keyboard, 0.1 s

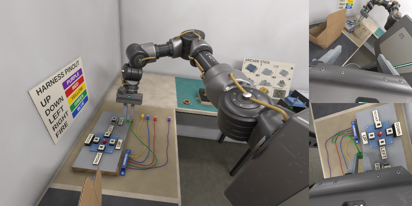R -78 461 486, -3 89 -46, -100 1 7, 15. L 139 237 -168, -19 44 88, 89 -30 34, 110. Base. Camera 1418, 6 60 80, 100 -10 0

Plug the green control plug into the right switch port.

R> a16 r1 s15 k4 x15
